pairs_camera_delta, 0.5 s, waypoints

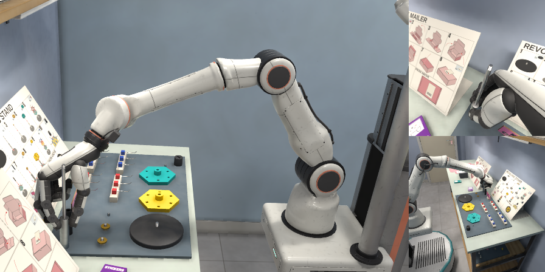R -338 202 1054, 2 100 4, -96 3 -26, 15, tips 21 46 177, 34 81 178, 9 83 178, -14 57 94, -30 55 84. Base. Camera 721, 9 -91 -40

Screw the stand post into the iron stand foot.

position x=+1 y=-7 z=-3 grip=-14 thumb thumb_x=+3 thumb_y=+25 thumb_z=-9 index index_x=-2 index_y=-11 index_z=-4 middle middle_x=-1 middle_y=-10 middle_z=-5 ring ring_x=+0 ring_y=+1 ring_z=-8 little little_x=+1 little_y=+2 little_z=-7 | base forward=+0 left=+0 turn_left=+0.0
